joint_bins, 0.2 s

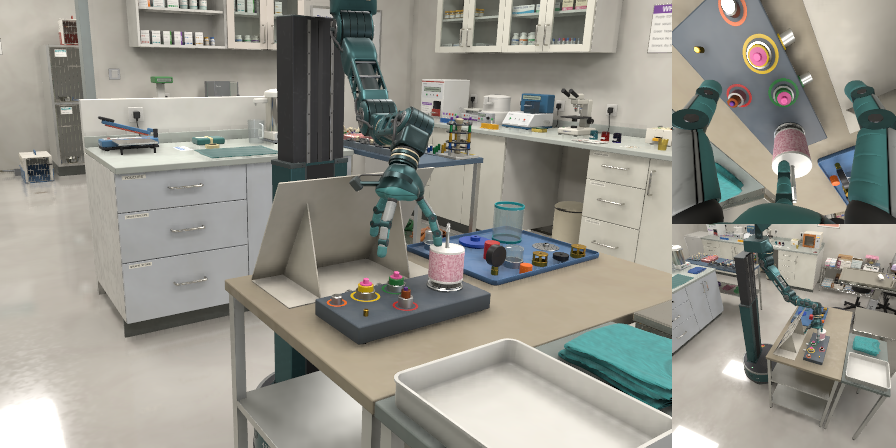R joints 26 44 55 -27 -69 -137, 582 -294 149, 0 0 -100, -40 92 0, 148, tips 0 -85 153, 72 42 153, -73 42 153. Torso joints 809. Base. Camera 1429 -1157 508, -75 61 -26, 63 78 1

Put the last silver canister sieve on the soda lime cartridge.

128 128 129 128 127 127 255 128 133 128 126 127 128 130 127 128 128 128 128 128
